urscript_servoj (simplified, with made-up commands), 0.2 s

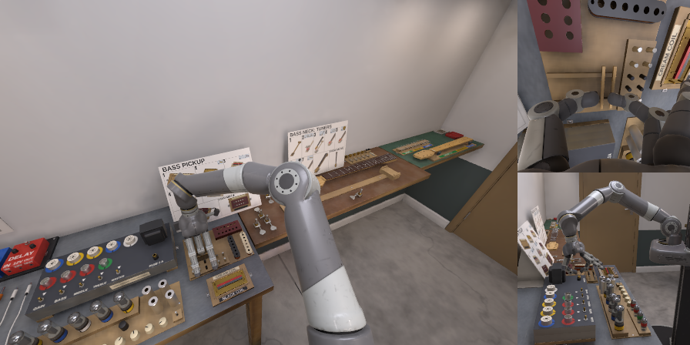R joints -3 57 57 83 -68 89 -164, 517 360 32, -17 -7 -98, -91 -37 19, 13, tips 0 -19 158, 30 125 157, 0 16 160, -30 123 158. Torso joints 744. Base. Camera 28 153 745, 81 -4 -58, -5 -100 0
servoj([-0.0446, 1.0009, 0.9953, 1.4558, -1.1937, 1.5532, -2.8540])
rq_move(234)
set_thumb([0.000, -0.019, 0.158])
set_index([0.030, 0.125, 0.157])
set_middle([0.000, 0.016, 0.160])
set_ring([-0.030, 0.123, 0.158])
set_torso([0.744])
set_base([0.000, 0.000, 0.0000])

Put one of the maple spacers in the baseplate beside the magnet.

servoj([-0.0405, 1.0009, 0.9956, 1.4649, -1.1940, 1.5390, -2.8427])
set_thumb([0.000, -0.020, 0.158])
set_ring([-0.030, 0.124, 0.157])
set_base([0.000, 0.000, -0.0004])
